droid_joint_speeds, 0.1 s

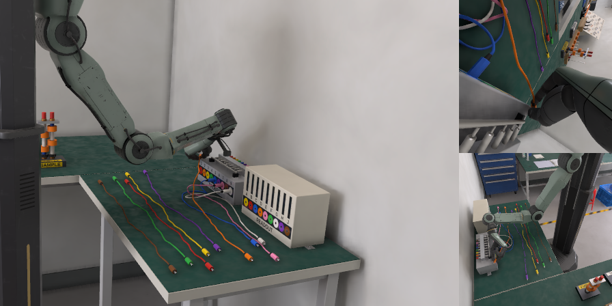R joints 20 29 78 54 -101 -157, 709 -26 100, 75 34 -57, -56 79 -26, 0, tips 19 44 148, 22 69 150, 8 53 82, -13 50 72. Torso joints 639. Base. Camera -918 -1265 663, 80 54 -26, 58 -81 8

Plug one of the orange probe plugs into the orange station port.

[-0.01, -0.32, 0.58, 0.04, 0.10, 0.49, 1.00, -0.010, -0.081, 0.036, -0.014, 0.077, 0.037, 0.000, 0.000, 0.000, 0.000, 0.007, -0.015, -0.001, 0.000, 0.000, 0.00]
